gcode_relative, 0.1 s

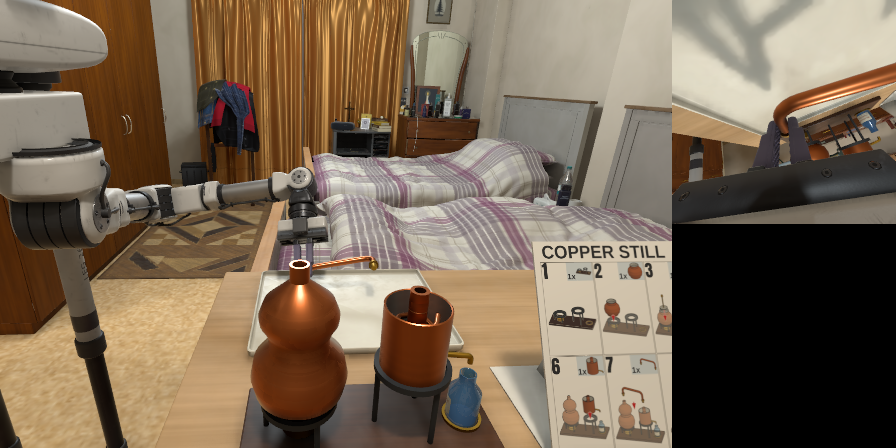R 587 217 79, 9 -69 -72, 99 -2 15, 13. Base. Camera 667 -556 477, -1 94 -34, 100 3 3

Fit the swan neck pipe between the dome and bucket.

G91 G1 X4.2 Y-7.5 Z6.2 A0.6 B-2.9 C-2.8 S0.0
